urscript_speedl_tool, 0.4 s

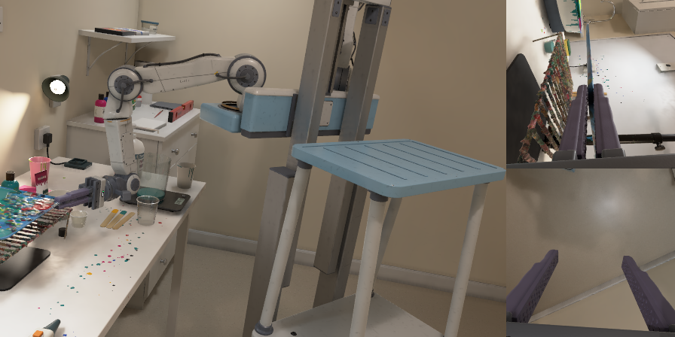R 368 262 2021, 0 100 0, -75 0 66, 80. L -415 498 1168, -46 -2 -89, 2 -100 1, 7. Camera 1408, 4 28 96, 99 -15 0

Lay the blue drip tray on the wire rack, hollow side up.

speedl(in_tool([0.000, 0.000, 0.000, 0.00, 0.00, 0.00]), a=5) # right
rq_move(0) # right
speedl(in_tool([-0.003, -0.112, 0.020, 0.00, 0.00, 0.00]), a=5) # left
rq_move(255) # left
